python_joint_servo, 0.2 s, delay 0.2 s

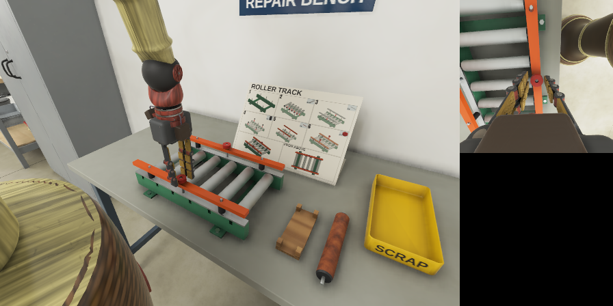R joints -28 12 47 104 0 16 106, 402 199 122, 0 0 -100, -98 -21 0, 38. Torso joints 380. Camera 174 -271 498, 56 64 -52, 74 -67 -3
arm.servo_j([-0.489, 0.214, 0.827, 1.820, 0.003, 0.276, 1.847])
arm.gripper.move(0.038)
torso.move(0.380)

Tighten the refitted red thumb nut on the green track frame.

arm.servo_j([-0.489, 0.213, 0.826, 1.819, 0.000, 0.279, 1.005])
